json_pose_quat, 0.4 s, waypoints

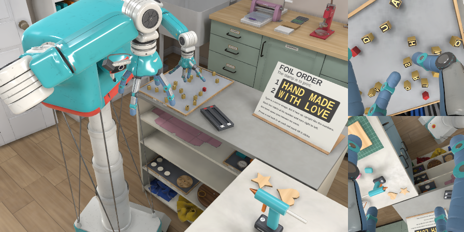R 381 -299 524, 0 0 -100, 0 100 0, 126, tips 0 -73 123, 72 0 123, 0 72 123, -72 0 123. L 238 450 131, 1 0 -100, -4 -100 0, 26, tips 0 20 123, 95 0 110, 0 -19 123, -95 0 110. Base. Camera 699 -923 990, -29 74 -61, 93 36 1
{"right": {"position": [0.381, -0.299, 0.524], "rotation": [0.001, -0.001, -1.000, 0.000], "gripper": 0.126, "thumb": [0.000, -0.073, 0.123], "index": [0.072, 0.000, 0.123], "middle": [0.000, 0.072, 0.123], "ring": [-0.072, 0.000, 0.123]}, "left": {"position": [0.238, 0.450, 0.131], "rotation": [0.002, 1.000, -0.021, 0.003], "gripper": 0.026, "thumb": [0.000, 0.020, 0.123], "index": [0.095, 0.000, 0.110], "middle": [0.000, -0.019, 0.123], "ring": [-0.095, 0.000, 0.110]}, "base": [0.000, 0.000, 0.000]}

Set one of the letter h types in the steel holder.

{"left": {"position": [0.225, 0.446, 0.080], "rotation": [-0.001, 0.972, -0.235, 0.004], "index": [0.096, 0.000, 0.108], "middle": [0.000, -0.020, 0.123], "ring": [-0.096, 0.000, 0.108]}, "base": [0.000, 0.000, -0.001]}
